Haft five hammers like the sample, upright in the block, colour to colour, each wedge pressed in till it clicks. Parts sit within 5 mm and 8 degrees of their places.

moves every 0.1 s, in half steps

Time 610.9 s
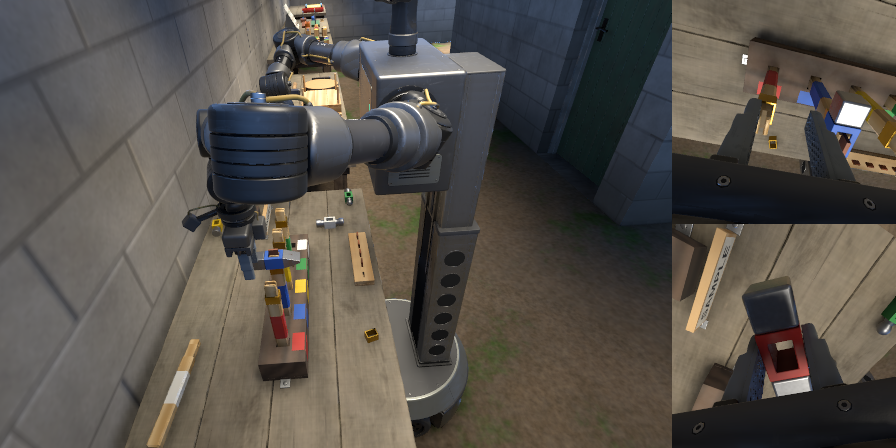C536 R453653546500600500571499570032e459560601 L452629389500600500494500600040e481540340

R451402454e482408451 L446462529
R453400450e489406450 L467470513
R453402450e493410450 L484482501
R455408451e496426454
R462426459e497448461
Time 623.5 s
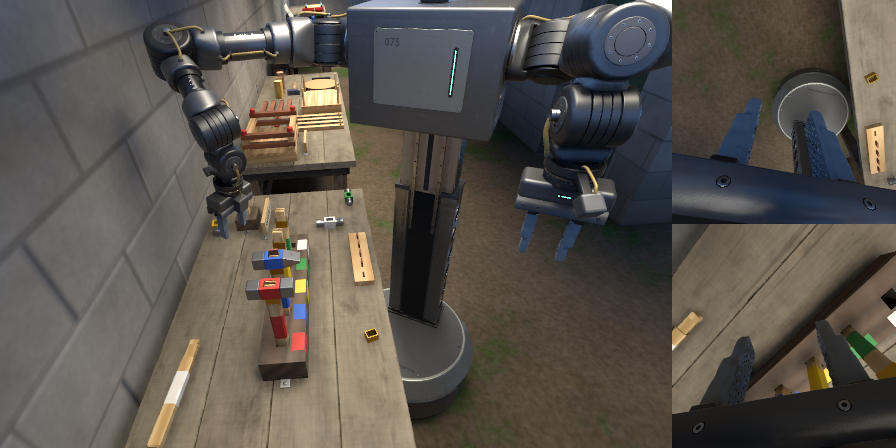C536 R427644443485598509552500585056e408540475 L580598358500600500411500545040e638511364

R444546595505526507500
R445548594505528507500
R445550594505528507500e481546584
R444550593505528507500e486544584
R444550595506528505500e491538582
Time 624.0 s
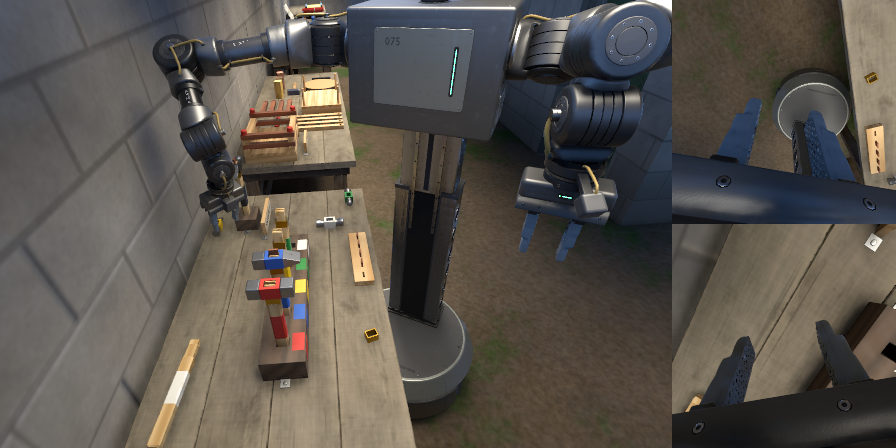C536 R413657468482597518571500570056e403550496 L580598358500600500411500545040e638511363

R445548594505526504500e498532572
R447550594506526505500e500534573
R448550593506526505500e503532562
R449550595506528505500
R448550593506528505500
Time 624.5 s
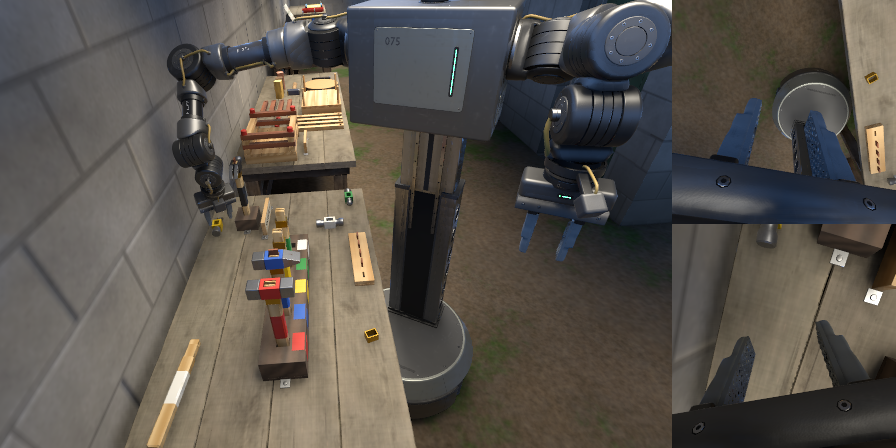C536 R399670492484595527586500551056e403558513 L580598358500600500411500545040e638511363

R450552593507526504500
R450554593507526504500
R449554591505528503500
R450554589507528504500
R452554584507526504500
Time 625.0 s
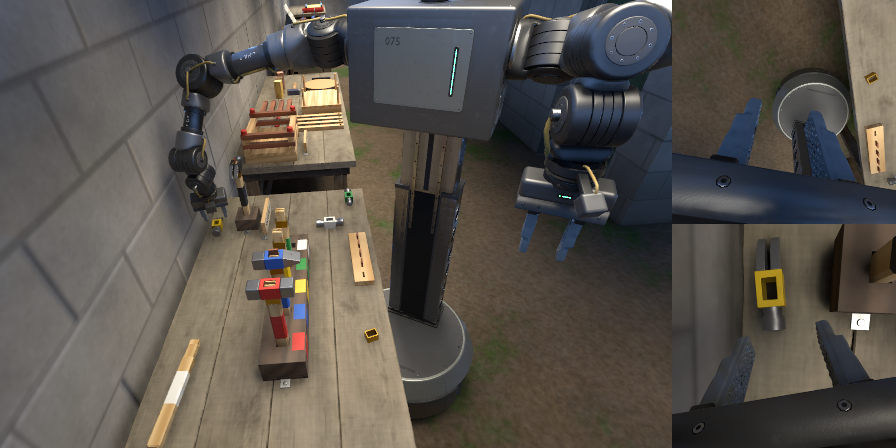C536 R386684517490592537596500528056e405566518 L580598358500600500411500545040e638511363

R464546565505520503500
R474532543504514502500
R488516521
hold
hold
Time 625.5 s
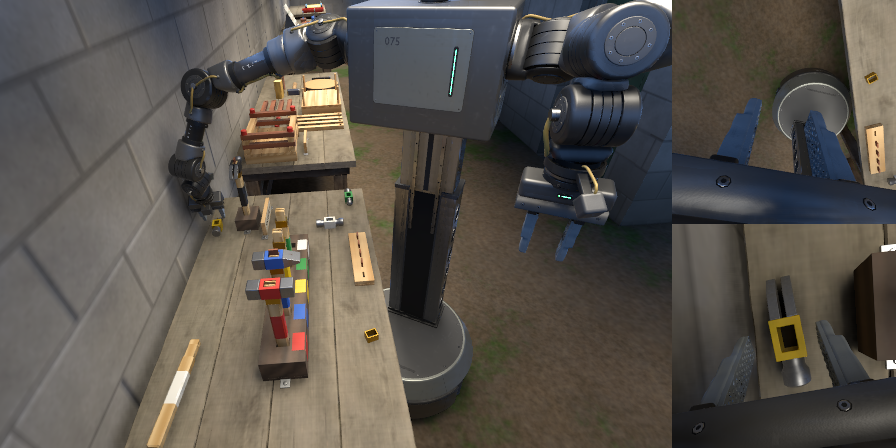C536 R380691527493591541599500517056e406572516 L580598358500600500411500545040e638511363

hold
hold
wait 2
R499500497
R499502497
hold
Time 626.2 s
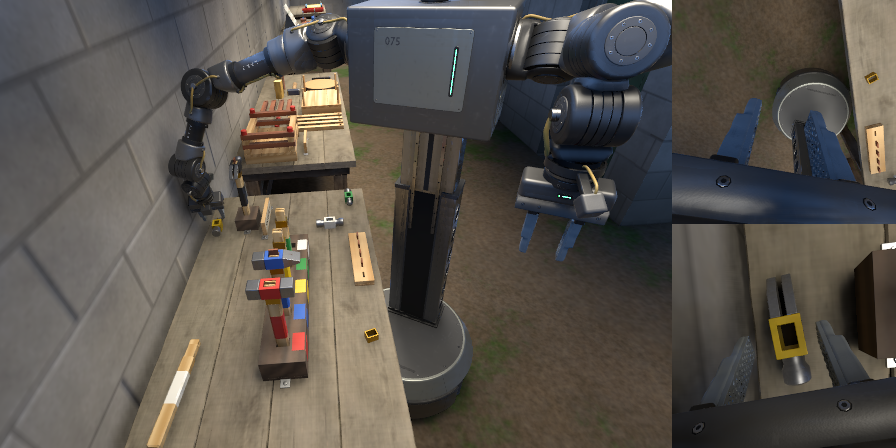C536 R380691526492591541598500517056e406573516 L580598358500600500411500545040e638511363

hold
hold
R502508501
R504520502498502499500
R502538501
R502548501
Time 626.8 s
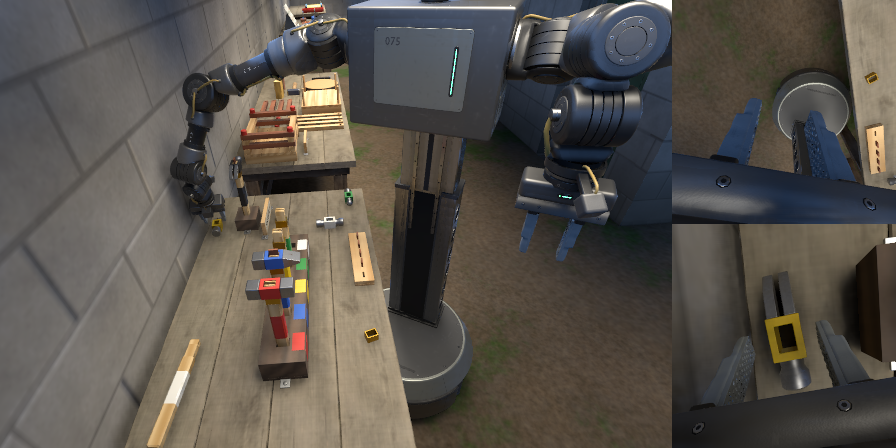C536 R381694527493591540599500517056e407576514 L580598358500600500411500545040e638511363

R503546499
R502530501500500500460
R500516500500500500460
R500506500500500500460
R500502500500500500460
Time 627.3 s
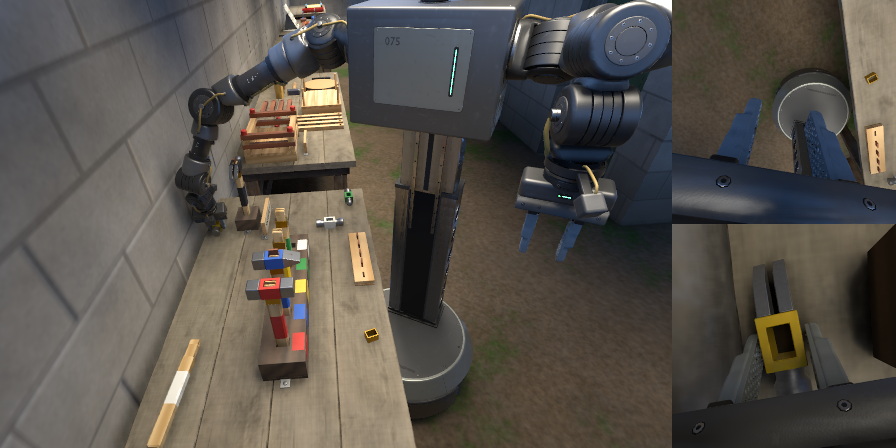C536 R381703526494591540599500516032e410583510 L580598358500600500411500545040e638511363

R500500500500500500468
hold
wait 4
R500498500
R501490498499498502500
R503478495499494502500
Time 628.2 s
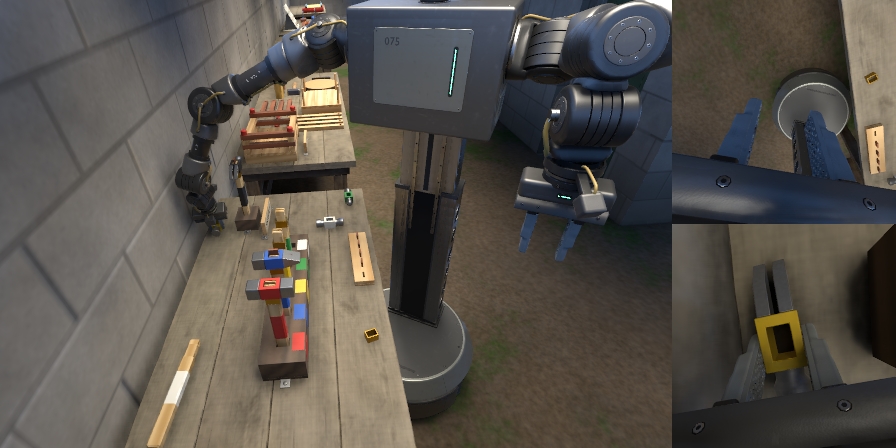C536 R381702526493592540598500518032e410583511 L579598358500600500411500545040e638511363

R509466487500484500500
R515460478502474501500
R521460470502466501500
R523466467500462500500
R524468465501460498500e493474519
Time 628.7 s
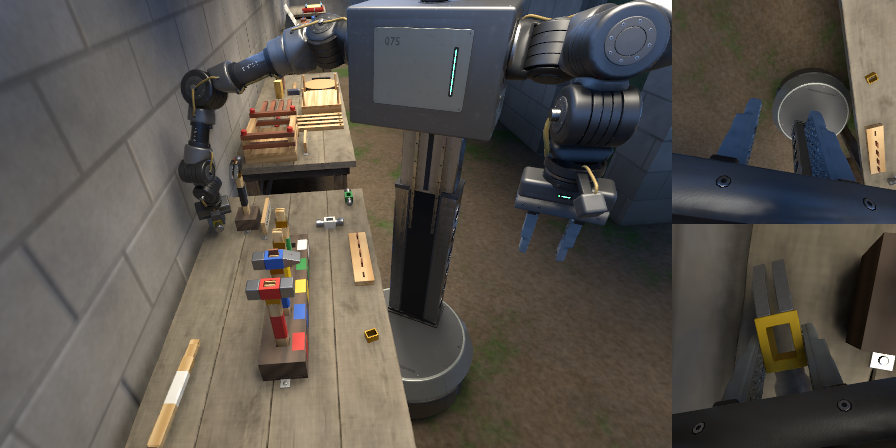C536 R385694519482591536590501543032e406573515 L580598358500600500411500545040e638511363

R524472465501460498500e497480521
R525470463500460500500e497482516
R524470465500460500500e496482509
R524470465500460500500
R525472463500458500500
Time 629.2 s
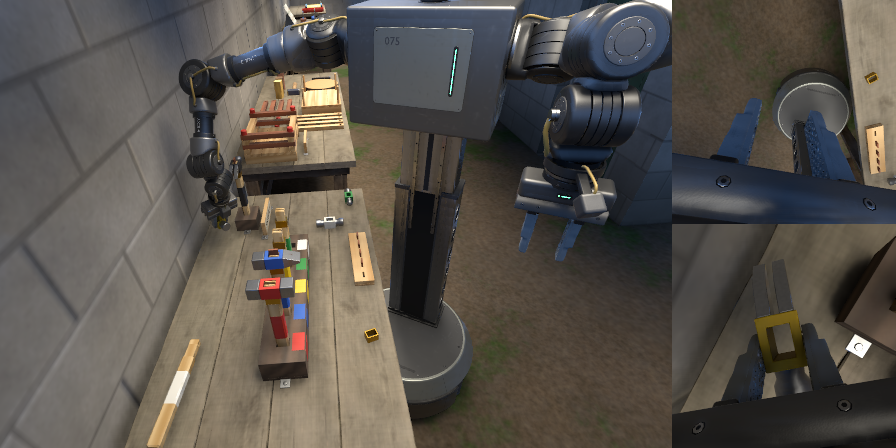C536 R391687510470591528569500573032e405568519 L580598358500600500411500545040e638511363

R527472464500460500500
R527472464500460500500
R527470464500460500500
R525470463500460500500
R527470464500460500500
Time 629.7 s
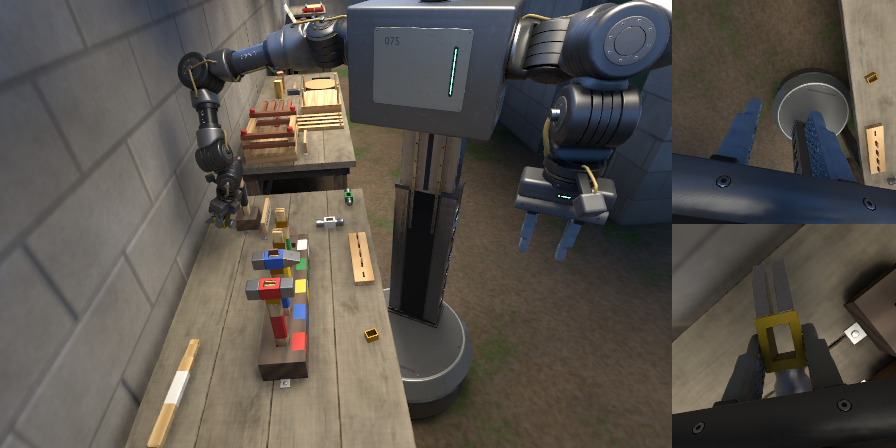C536 R397680502463591517541500591032e405564522 L579598358500600500411500545040e638511363

R527470462499460502500
R527470464499460502500
R527470464500460500500
R527470464500458500500
R527468462500458500500
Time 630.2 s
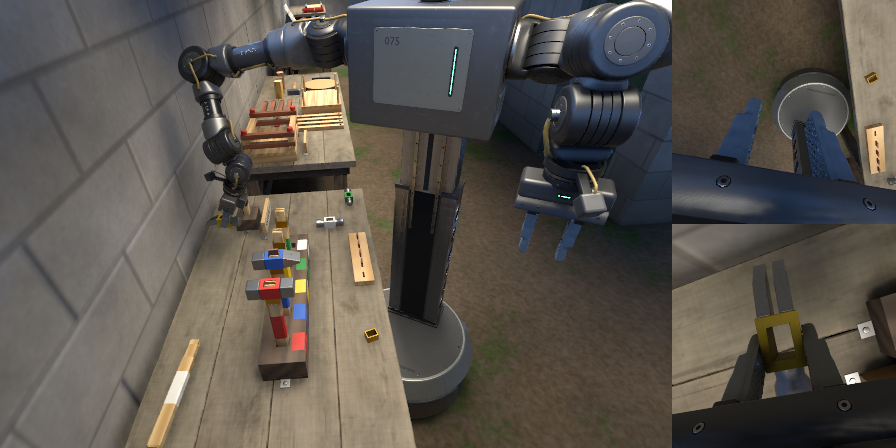C536 R404673491459591501502500600032e405561526 L579598358500600500411500545040e638511363

R527468464500460500500
R527468464500460500500
R527470464499460502500
R527468462499460502500
R529468463500460500500
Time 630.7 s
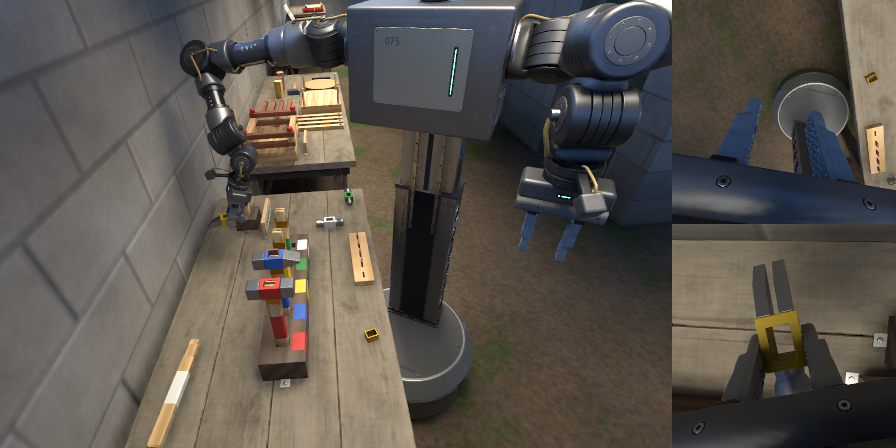C536 R410666482461591487469500595032e405558530 L580598358500600500411500545040e638511363

R528468465500460500500
R530468466500460500500
R530468466500460500500
R528468465500460500500
R528466465500458500500
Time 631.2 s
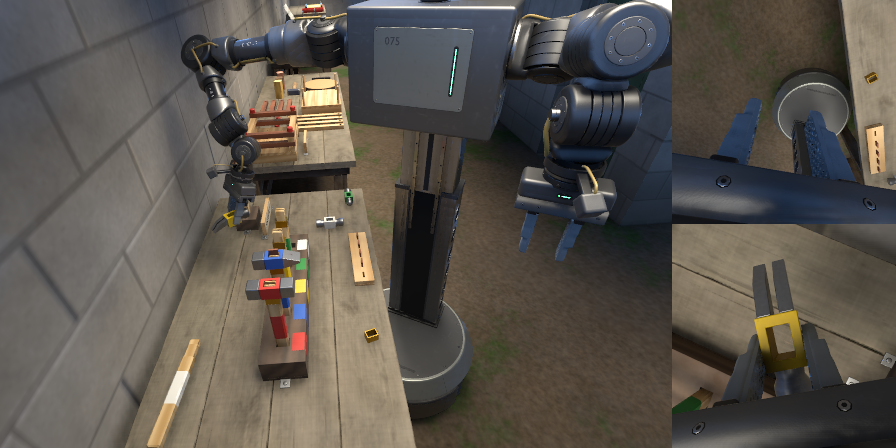C536 R418658473468591475437500578032e406556533 L580598358500600500411500545040e638511363

R530466466499458502500
R530466466497460501500
R530468466498460499500
R529468468500460500500
R529466468500460500500
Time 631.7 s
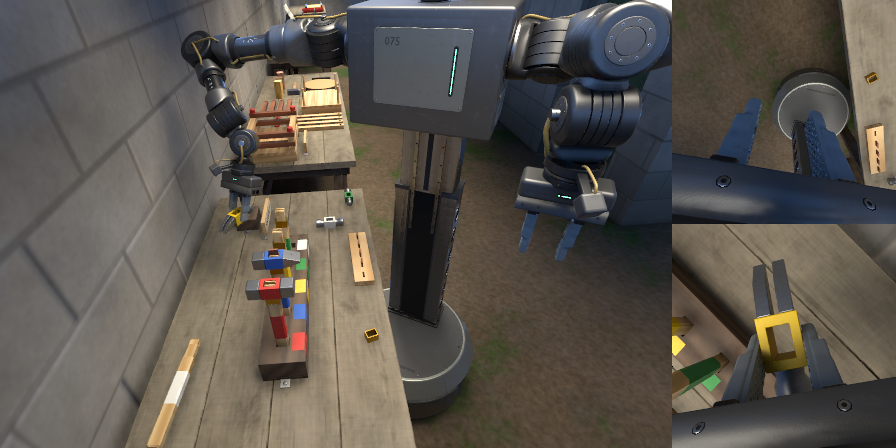C536 R426650464481591464412500547032e406554534 L580598358500600500411500545040e638511363

R529466468500460500500
R529466468500460500500
R531466468500460500500
R531466468500460500500
R528466469500460500500
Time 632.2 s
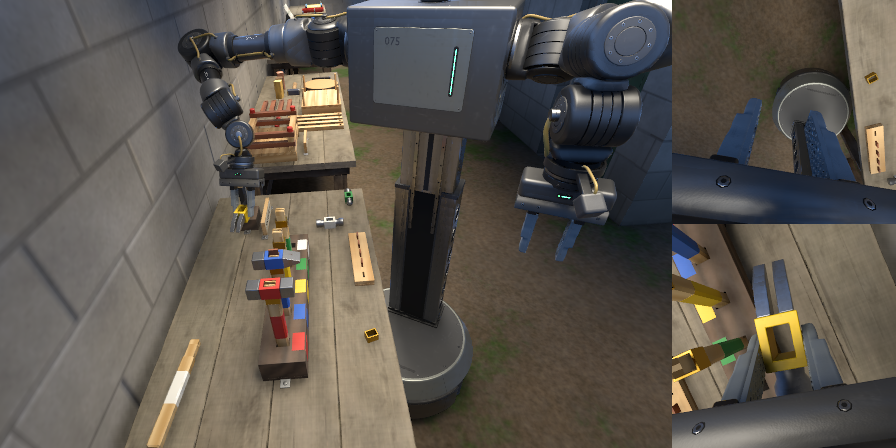C536 R433642455495591460401500512032e405552532 L580598358500600500411500545040e638511363

R528468469500460500500
R529466468499458502500e493486474
R530466470500460500500e492484471
R530466470500460500500e494486471 Le500502500
R529466472500460500500e494490471
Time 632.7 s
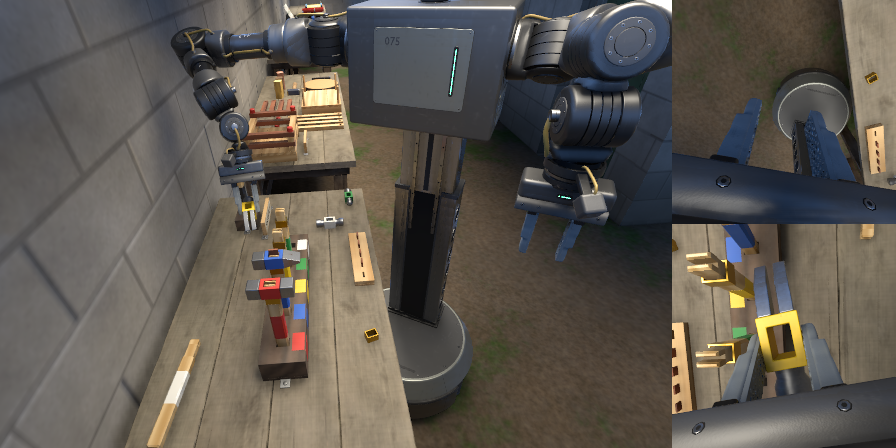C536 R441634447510592461403500475032e403549525 L580598358500600500411500545040e638511363

R528464469498460499500e496486467
R527466471498460499500
R527466471500460500500
R529466472500460500500
R529466472500460500500
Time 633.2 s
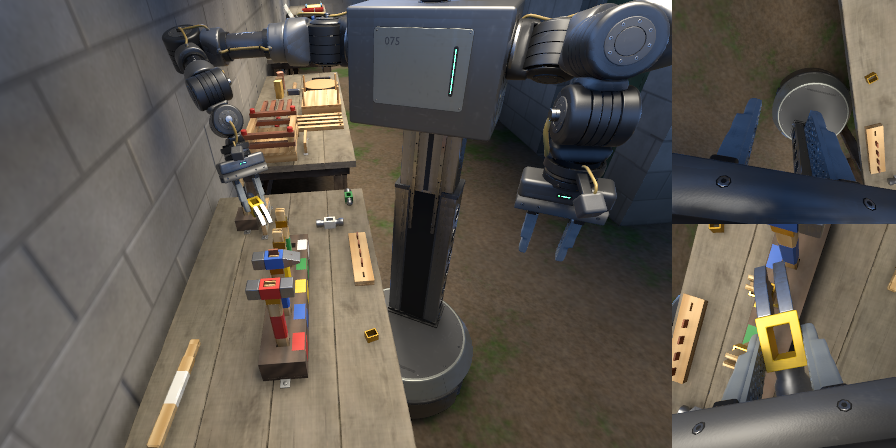C536 R448626439523591467418500442032e402546515 L580598358500600500411500545040e638511363

R529466472500460500500
R529466472500460500500
R529468472498460499500
R530470470498458499500
R530474470500460500500e505474440
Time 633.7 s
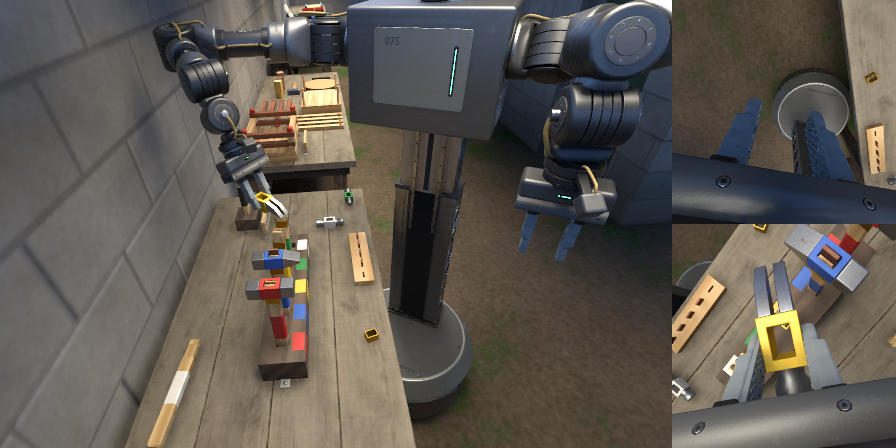C536 R455618432534591477445500417032e402542501 L580598358500600500411500545040e638511363

R530480470500460500500
R526498475500460500500
R521516484500460500500
R512534497500460500500
R505542507498460499500
